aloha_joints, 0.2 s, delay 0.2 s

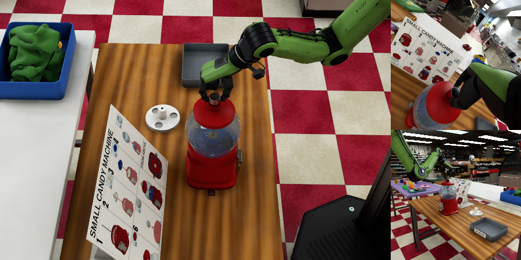R joints 12 17 113 -92 30, 515 -282 324, 0 0 -100, 88 -47 0, 15, tips 13 26 125, 17 67 126, 7 45 69, -10 41 62. Torso joints 897. Base. Camera 993 611 1406, -27 -58 -77, -91 42 1
[0.203, 0.305, 1.966, -1.602, 0.516, 0.16, 0.013, 0.026, 0.125, 0.017, 0.067, 0.126, 0.007, 0.045, 0.069, -0.010, 0.041, 0.062, 0.897, 0.000, 0.000, 0.000]

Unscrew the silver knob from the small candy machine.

[0.203, 0.306, 1.965, -1.601, 0.515, 0.00, 0.005, 0.044, 0.123, 0.024, 0.051, 0.122, 0.007, 0.045, 0.069, -0.010, 0.041, 0.061, 0.897, 0.000, 0.000, 0.000]
